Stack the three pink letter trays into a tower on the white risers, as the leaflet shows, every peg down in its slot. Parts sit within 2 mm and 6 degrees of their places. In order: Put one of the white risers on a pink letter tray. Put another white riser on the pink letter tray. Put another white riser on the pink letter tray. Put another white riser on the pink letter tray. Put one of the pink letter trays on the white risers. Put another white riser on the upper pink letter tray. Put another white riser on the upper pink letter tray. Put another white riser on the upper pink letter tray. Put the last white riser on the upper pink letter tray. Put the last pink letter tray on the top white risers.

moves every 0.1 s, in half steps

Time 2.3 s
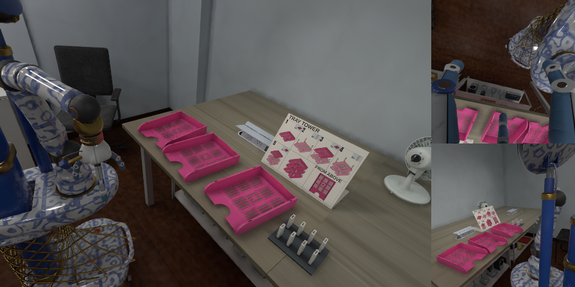C534 R419642397500600500457500590142t500418647i571541647m429541647e349576437

hold
R500496500
R500488500e500488500
R500478500e500476500
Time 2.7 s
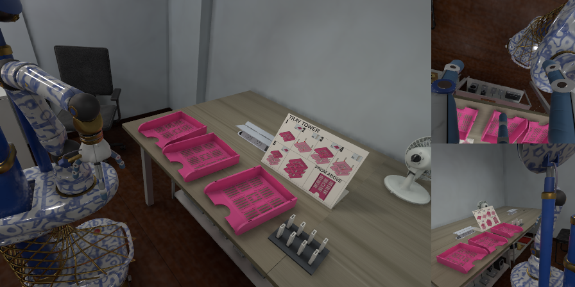C534 R419640397500600500457500590142t500418647i571541647m429541647e349576437

R500468500e500464500
R500458500e500460500
R500448500e500458500
R500450500e500458500
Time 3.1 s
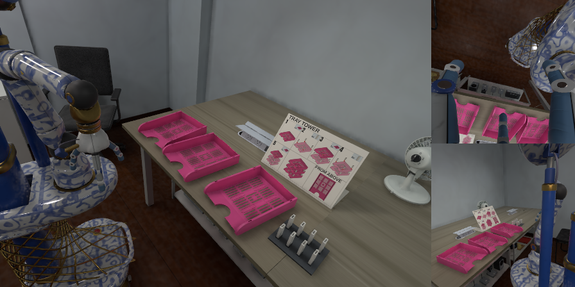C534 R419631397500600500457500590142t500418647i571541647m429541647e349568437

R500452500e500458500
R500456500e500458500
R500460500e500458500
R500460500e500458500
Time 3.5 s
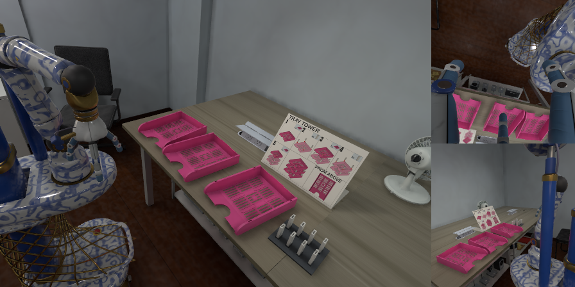C534 R419622397500600500457500590142t500418647i571541647m429541647e349559437

R502456499e500458500
R500458500e500458500
R500458500e500458500
R500458500e500458500
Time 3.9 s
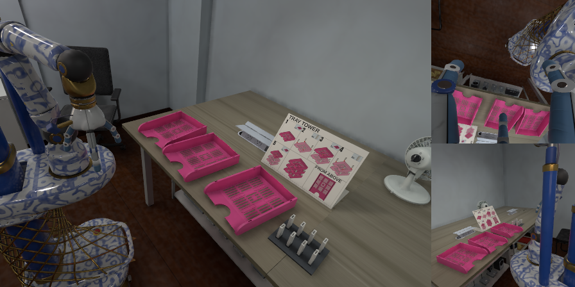C534 R419612397500600500457500590142t500418647i571541647m429541647e349550437

R500456500e500458500
R500458500e500458500
R500460500e500458500
R500460500e500458500
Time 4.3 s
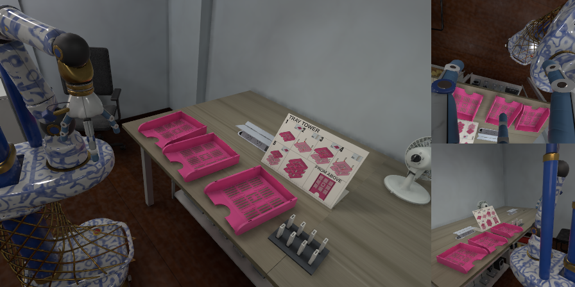C534 R419604397500600500457500590142t500418647i571541647m429541647e349541437

R500458500e500458500
R500460500e500458500
R500460500e500458500
R500464500e500458500
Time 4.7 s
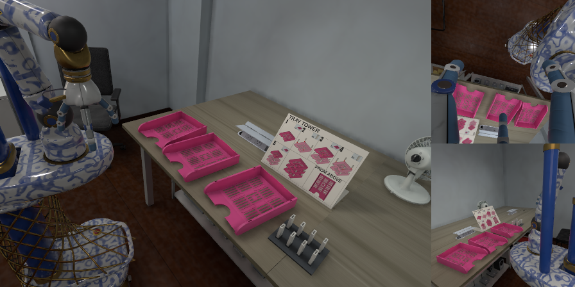C534 R419595397500600500457500590142t500418647i571541647m429541647e349532437

R500472500e503460501
R500482500e503474501
hold
hold
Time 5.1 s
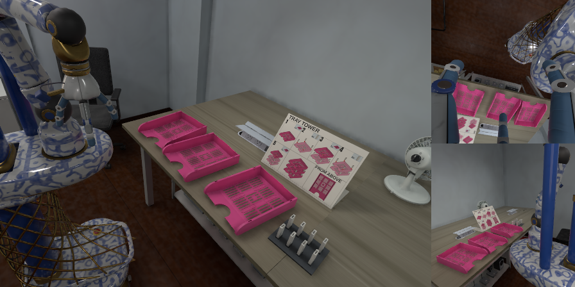C534 R419592397500600500457500590142t500418647i571541647m429541647e349526437

hold
B503497500
B508490500
B516481500
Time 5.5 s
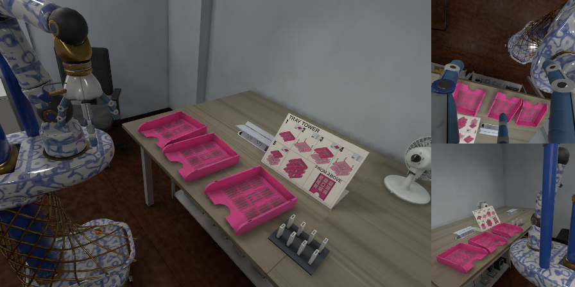C534 R422592395500600500457501590142t500418647i571541647m429541647e351527436

B523473500
B529465500
B534459500
B538454500
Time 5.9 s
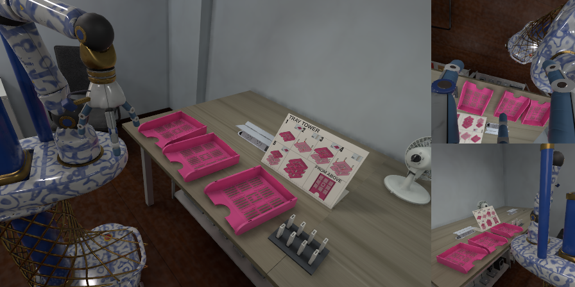C534 R440592387500600500457500590142t500418647i571541647m429541647e367527429

B541451500
B543448500
B544447499
R502500499 B543448499
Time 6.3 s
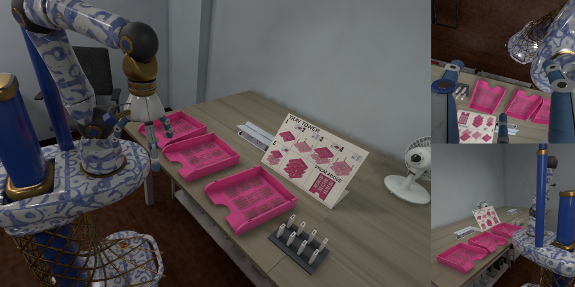C534 R467592375500600500457500590142t500418647i571541647m429541647e393526417

B541451500
B537455500
B533460500
B527467500
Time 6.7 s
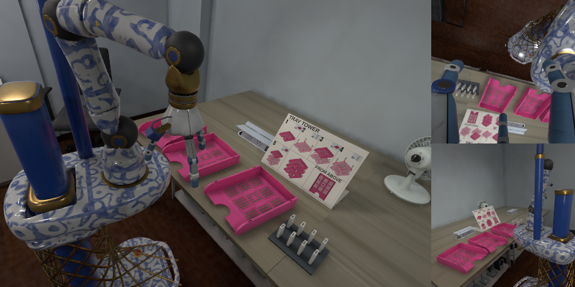C534 R488592365500600500457500590142t500418647i571541647m429541647e416526407

B521475500
B514483500
B507492500
hold
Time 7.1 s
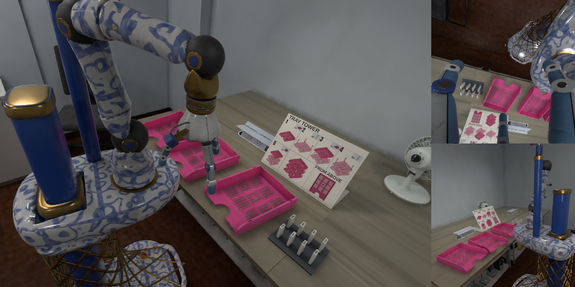C534 R496592362500600500457500590142t500418647i571541647m429541647e425526403

hold
hold
hold
hold
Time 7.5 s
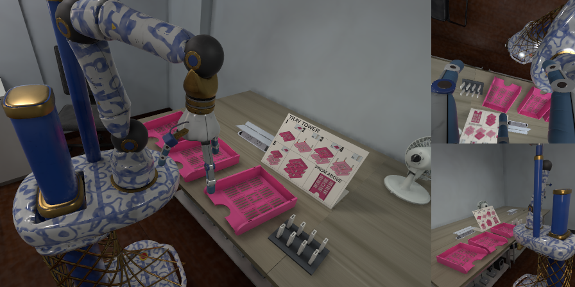C534 R495592362500600500457500590142t500418647i571541647m429541647e425526403

hold
hold
R521518504502502499500t500502500i499499500m501499500
R546538511504504498500t500507500i494497500m506497500
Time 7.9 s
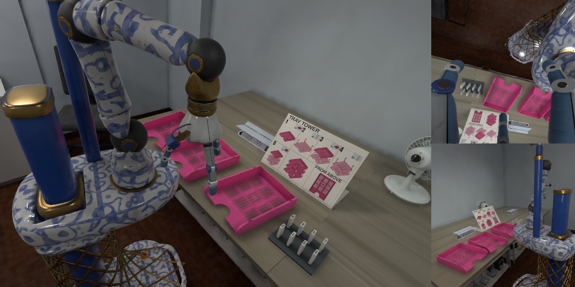C534 R498595363500600501458500591142t500419647i570540647m430540647e427526403

R571560518505504496500t500512500i490494500m510494500
R583572521505506496500t500511500i490495500m510495500
R591578525504506494500t500509500i491495500m509495500
R593582526506506493500t500506500i491495500m509495500
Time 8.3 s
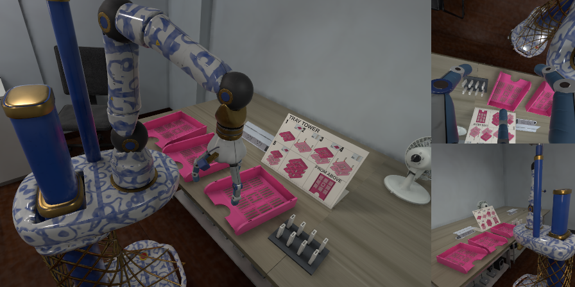C534 R513608367502600504461497592120t500432647i559534647m441534647e446525407

R594582528506506493500t500504500i491494500m509494500
R592582528506508493500t500505500i491495500m509495500
R591582531505508491500t500507500i491495500m509495500
R590582534507508491500t500508500i491495500m509495500
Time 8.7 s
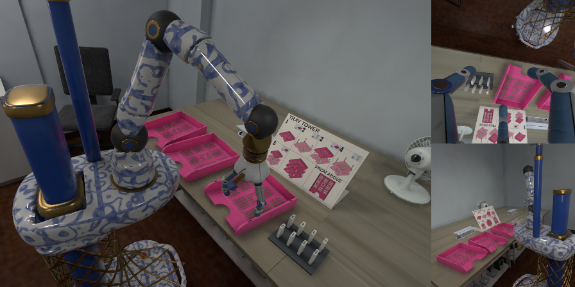C534 R532625373505600508465494594099t500439647i548528647m452528647e471529414

R589582536507506491500t500508500i491494500m509494500
R590582538507506491500t500508500i490494500m510494500
R588582539505508491500t500508500i490494500m510494500
R587582541505508491500t500508500i489494500m511494500
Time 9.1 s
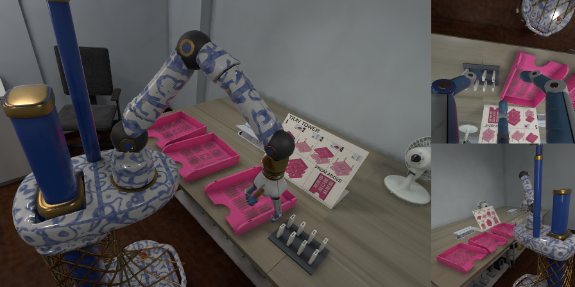C534 R553645381510599512470491595072t500450647i535520647m465520647e489539416

R587582546505506491500t500509500i489494500m511494500e572558511
R585582547508506492500t500512499i489494499m511494499e569562510
R583582547508508492500t500512499i488493499m512493499e563564506
R580578545505508491500t500513500i495497500m505497500e555564503
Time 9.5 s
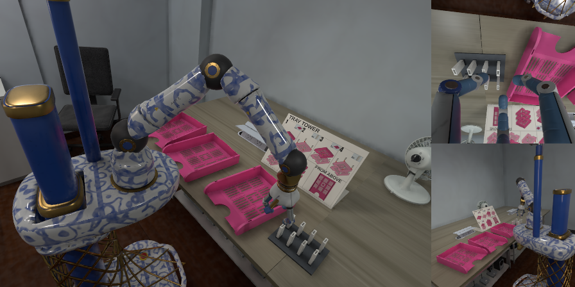C534 R569660390514598516474488596046t500462646i524514647m476514647e504553417

R567570539505506491500t500512500i496497500m504497500e545558503
R553560534503504492500t500512500i497498500m503498500
R535546522502504495500t500502499i495497498m505497498
R520534511t500510496i483490492m517490492
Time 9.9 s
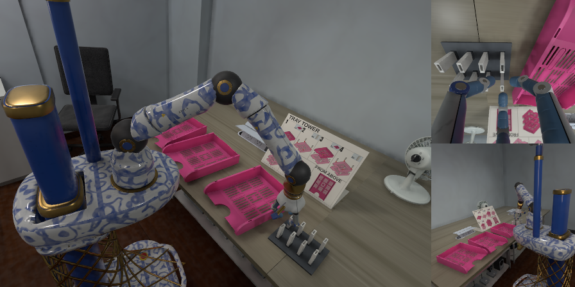C534 R581674397518597517477487596028t500475646i518510646m482510646e513564418

R508520503t500504500i499500500m501500500
R501508502501500497500t500507498i494497497m506497497
R500500500t500496502i508505504m493505504
Rt500498502m495503503
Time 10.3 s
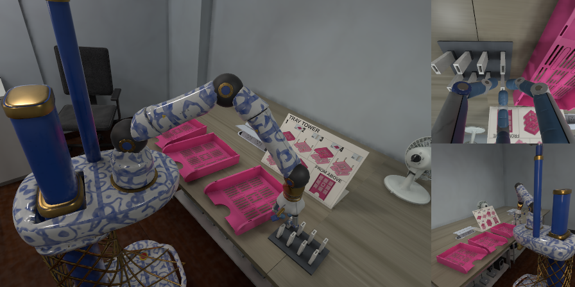C534 R582675397519597518477487596020t500479645i514508645m486508645e514565417

Rt500498502
Ri502501501
hold
hold
R497514499
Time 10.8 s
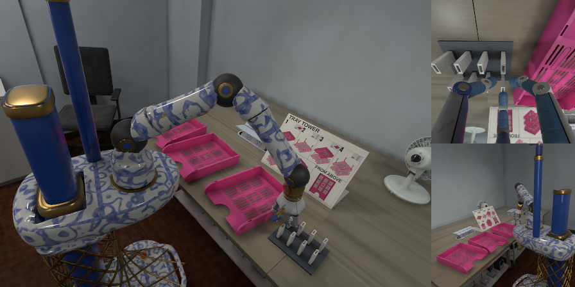C534 R582675397519597518477487596026t500479647i518510646m482510647e514565417

R497530497500502500500
R498540496
R499542498
R500536500
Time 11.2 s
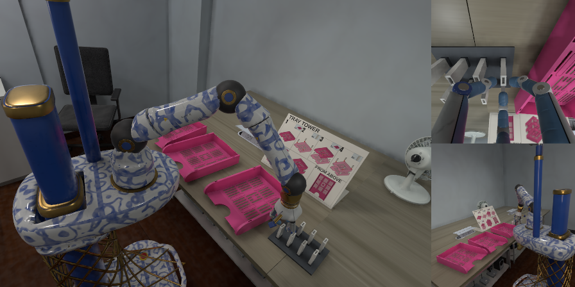C534 R581684396519597517477487597026t500479647i518510646m482510647e516569416

R500528500t500503500i498499500m503498500
R500518500t500509500i493496500m505497500
R500508500t500510500i491495500
Rt500505500i496497500m505497500
